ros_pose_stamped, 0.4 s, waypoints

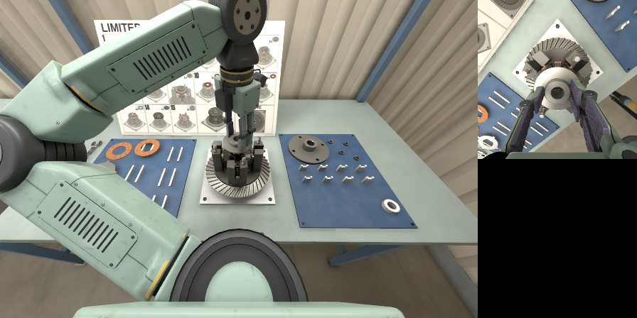R 552 4 174, 0 0 -100, -71 -70 0, 45. Base. Head 0 50. Camera 233 0 459, 64 0 -77, 0 -100 0
pose: {position: {x: 0.5520, y: 0.0043, z: 0.1735}, orientation: {x: -0.922, y: 0.387, z: 0.000, w: 0.001}}
gripper: {position: 0.0450}
base: {forward: 0.0000, left: 0.0000, turn_left: 0.000}
head: {pan: 0.001, tilt: 0.873}

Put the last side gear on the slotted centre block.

pose: {position: {x: 0.5520, y: 0.0043, z: 0.1595}, orientation: {x: -0.922, y: 0.387, z: -0.001, w: 0.001}}
gripper: {position: 0.0354}
base: {forward: -0.0002, left: 0.0003, turn_left: 0.000}
head: {pan: -0.004, tilt: 0.871}
